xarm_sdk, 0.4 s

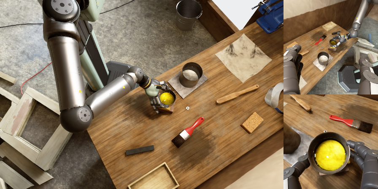R 488 -282 116, 69 -7 -72, -11 -99 -1, 77, tips 0 -51 145, 23 42 147, 0 44 147, -23 82 144. L 571 79 508, -7 -81 -58, -100 6 4, 126, tips 0 76 145, 23 -74 147, 0 -74 147, -23 -74 147. Camera 461 -633 1106, -9 32 -94, 97 24 -1
right.set_servo_cartesian([488.1, -282.3, 115.6, -179.2, -43.9, -7.1])
right.set_gripper_position(522)
right.move_thumb(0.0, -51.2, 144.7)
right.move_index(23.0, 42.5, 146.5)
right.move_middle(0.0, 44.0, 146.5)
right.move_ring(-23.0, 81.6, 143.9)
left.set_servo_cartesian([570.6, 79.4, 508.0, 175.8, -54.3, -89.8])
left.set_gripper_position(850)
left.move_thumb(0.0, 75.7, 144.9)
left.move_index(23.0, -74.1, 146.5)
left.move_middle(0.0, -74.1, 146.5)
left.move_ring(-23.0, -74.1, 146.5)

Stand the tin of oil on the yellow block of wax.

right.set_servo_cartesian([487.2, -282.2, 114.1, -179.2, -43.9, -7.1])
right.set_gripper_position(422)
right.move_thumb(0.0, -31.5, 143.2)
right.move_index(23.0, 26.2, 144.7)
right.move_middle(0.0, 28.8, 144.9)
right.move_ring(-23.0, 81.3, 144.0)
left.set_servo_cartesian([569.6, 79.6, 508.6, 175.9, -54.3, -89.9])
